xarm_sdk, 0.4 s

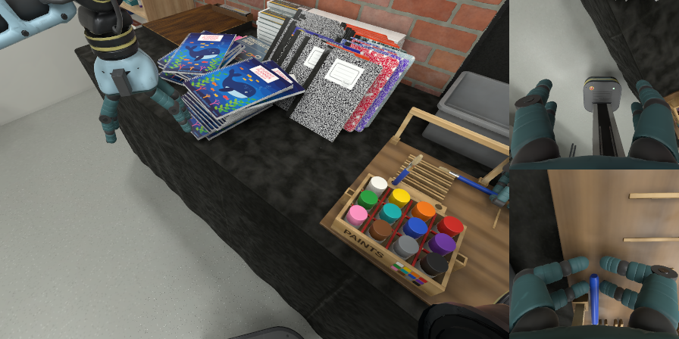R 309 -689 0, -1 0 -100, -56 83 0, 12, tips 19 -14 109, 19 14 109, -19 14 109, -19 -14 109. L 503 96 236, 0 0 -100, 0 -100 0, 112, tips 19 66 131, 19 -66 131, -19 -66 131, -19 66 131. Base. Camera 127 -18 528, 62 -13 -78, -21 -98 0
right.set_servo_cartesian([308.8, -688.8, 0.2, 179.8, -0.3, -145.8])
right.set_gripper_position(88)
right.move_thumb(18.7, -13.6, 108.7)
right.move_index(18.6, 14.3, 108.8)
right.move_middle(-18.6, 14.3, 108.6)
right.move_ring(-18.6, -14.3, 108.5)
left.set_servo_cartesian([503.0, 96.4, 236.2, -179.9, 0.1, 0.0])
left.set_gripper_position(850)
left.move_thumb(18.6, 66.1, 131.0)
left.move_index(18.6, -66.1, 131.0)
left.move_middle(-18.6, -66.1, 131.0)
left.move_ring(-18.6, 66.1, 131.0)
base.move(0.0, 0.0, 0.0)

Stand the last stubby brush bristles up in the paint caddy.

right.set_servo_cartesian([308.8, -689.2, -1.3, 179.8, -0.3, -145.8])
right.set_gripper_position(0)
right.move_thumb(18.7, -4.9, 108.7)
right.move_index(18.6, 5.7, 108.8)
right.move_middle(-18.6, 13.7, 108.6)
right.move_ring(-18.6, -13.9, 108.6)
left.set_servo_cartesian([503.1, 96.2, 236.2, -180.0, 0.1, 0.0])
base.move(0.0, -0.1, 0.0)
